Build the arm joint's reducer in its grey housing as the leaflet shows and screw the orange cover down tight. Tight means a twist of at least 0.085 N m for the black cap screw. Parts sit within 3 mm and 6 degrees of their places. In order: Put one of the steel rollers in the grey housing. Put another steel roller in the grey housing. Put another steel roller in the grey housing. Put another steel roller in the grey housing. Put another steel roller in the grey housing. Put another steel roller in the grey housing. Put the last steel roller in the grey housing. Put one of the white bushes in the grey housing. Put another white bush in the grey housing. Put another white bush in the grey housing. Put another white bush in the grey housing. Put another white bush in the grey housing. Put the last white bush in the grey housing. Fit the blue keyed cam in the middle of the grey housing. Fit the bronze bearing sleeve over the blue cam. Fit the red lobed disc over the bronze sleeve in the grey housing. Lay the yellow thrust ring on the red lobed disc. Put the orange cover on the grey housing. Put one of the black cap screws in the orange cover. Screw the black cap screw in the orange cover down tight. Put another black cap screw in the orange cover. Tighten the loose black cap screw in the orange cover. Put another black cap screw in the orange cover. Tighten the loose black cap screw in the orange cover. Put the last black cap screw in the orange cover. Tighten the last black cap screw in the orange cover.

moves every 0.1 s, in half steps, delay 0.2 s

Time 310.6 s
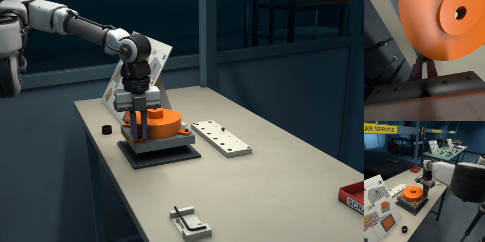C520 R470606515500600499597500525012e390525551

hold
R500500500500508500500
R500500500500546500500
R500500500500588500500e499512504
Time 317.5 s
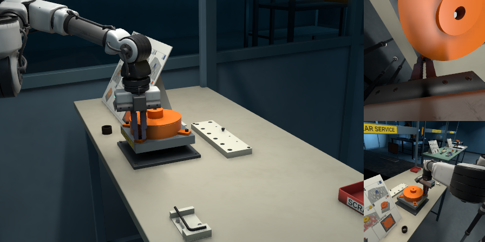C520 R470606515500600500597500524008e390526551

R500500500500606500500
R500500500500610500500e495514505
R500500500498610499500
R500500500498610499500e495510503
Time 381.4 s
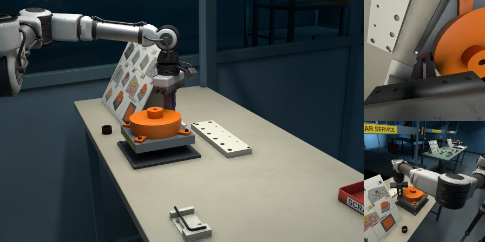C520 R488606558501600500449501414008e399537554

hold
hold
R499500498499500502510
R498500499499500502505
hold
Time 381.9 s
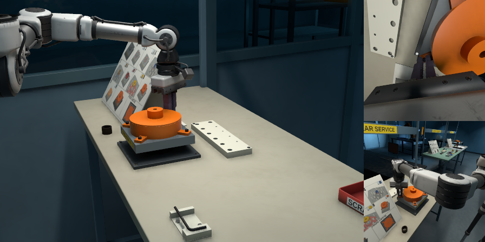C520 R488606558501600500444501417008e398537554

hold
hold
R499500498
R500492500
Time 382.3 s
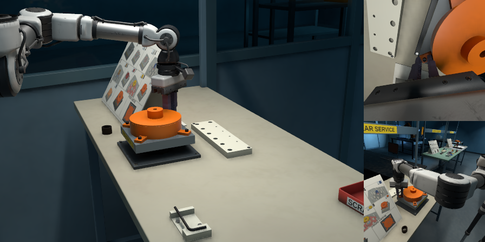C520 R488606558500600500443500418013e399537554

R500478500
R500454500500500500527
R500432500e500462494
R494416498
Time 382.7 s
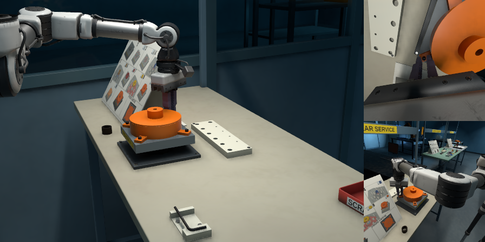C520 R488603558500600500444500417013e399536554

R485408494
R474412491
R464420486499500502500e469456485
R464436486e469460485
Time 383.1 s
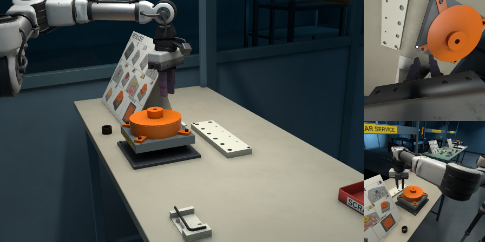C520 R486584557500600500443500418037e395526552

R471452486
R482472491
R490488497
hold
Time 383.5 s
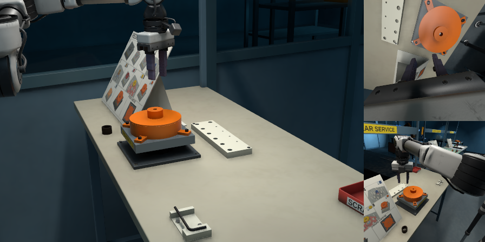C520 R480574554500600500443500418040e391521550

R500500500
hold
hold
hold
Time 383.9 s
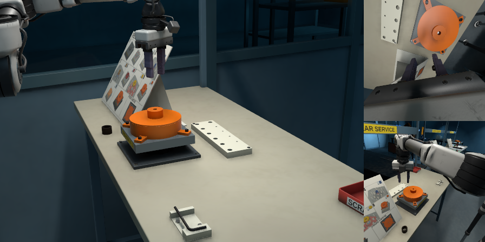C520 R479573554500600500443500418040e389520549

hold
hold
hold
hold
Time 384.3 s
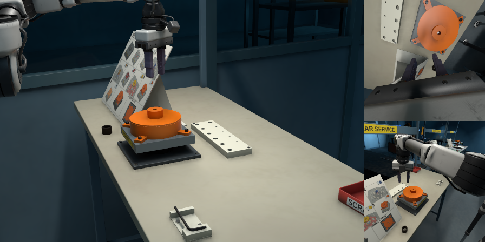C520 R479573554500600500443500418040e390520549

done
